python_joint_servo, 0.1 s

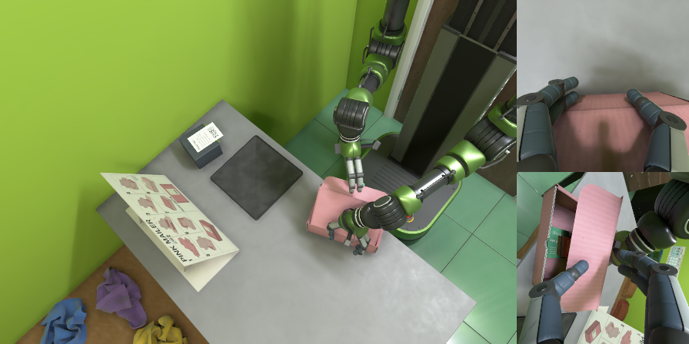R joints -17 -3 117 5 -106 -29, 497 -25 207, 51 56 -65, 44 48 76, 41, tips 0 -30 145, 12 29 147, -12 29 147. L joints -14 13 76 35 -58 101, 617 50 67, 30 4 -95, 25 -97 4, 70, tips 0 44 146, 12 -42 146, -12 -43 146. Torso joints 758. Base. Camera 948 182 1304, -24 -37 -90, -68 72 -12
right.servo_j([-0.303, -0.049, 2.034, 0.086, -1.845, -0.506])
right.gripper.move(0.041)
right.move_thumb(0.000, -0.030, 0.145)
right.move_index(0.012, 0.029, 0.147)
right.move_middle(-0.012, 0.029, 0.147)
left.servo_j([-0.243, 0.231, 1.319, 0.603, -1.005, 1.770])
left.gripper.move(0.070)
left.move_thumb(0.000, 0.044, 0.146)
left.move_index(0.012, -0.042, 0.146)
left.move_middle(-0.012, -0.043, 0.146)
torso.move(0.758)
base.move(0.000, 0.000, 0.000)

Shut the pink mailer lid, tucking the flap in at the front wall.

right.servo_j([-0.317, -0.054, 1.966, 0.058, -1.809, -0.505])
right.gripper.move(0.042)
right.move_thumb(0.000, -0.030, 0.146)
left.servo_j([-0.244, 0.228, 1.322, 0.601, -1.002, 1.777])
left.move_thumb(0.000, 0.045, 0.145)
